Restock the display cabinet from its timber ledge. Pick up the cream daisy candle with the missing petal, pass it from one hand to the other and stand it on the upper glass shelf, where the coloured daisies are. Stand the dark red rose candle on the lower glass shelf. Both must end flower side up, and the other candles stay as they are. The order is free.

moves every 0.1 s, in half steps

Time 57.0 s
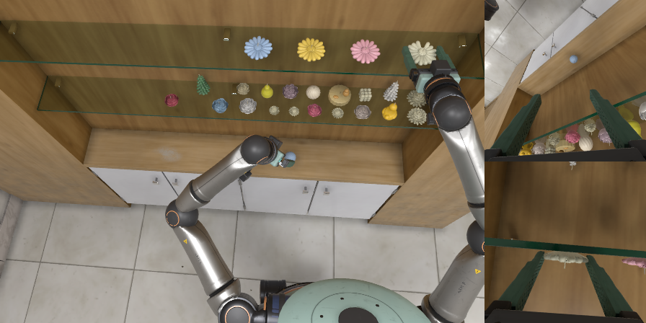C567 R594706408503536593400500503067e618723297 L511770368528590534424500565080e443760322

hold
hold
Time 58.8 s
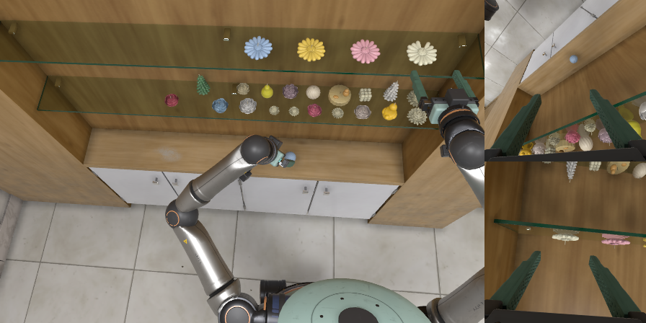C567 R593695383503536593400500503079e627717282 L511770368528590534424500565080e443760322

hold
hold
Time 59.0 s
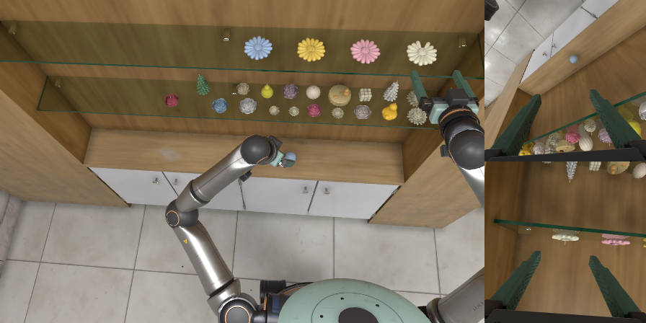C567 R593695383503536593400500503079e627717282 L511770368528590534424500565080e443760322

hold
hold
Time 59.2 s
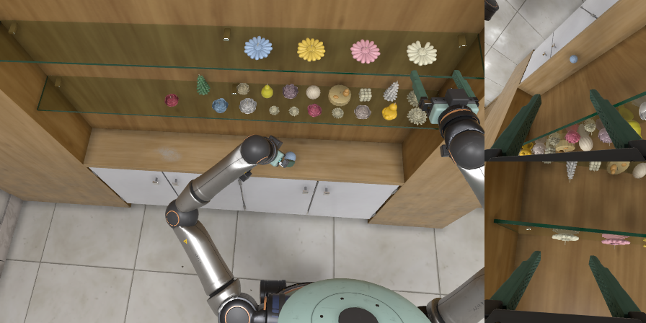C567 R593695383503536593400500503079e627717282 L511770368528590534424500565080e443760322

done
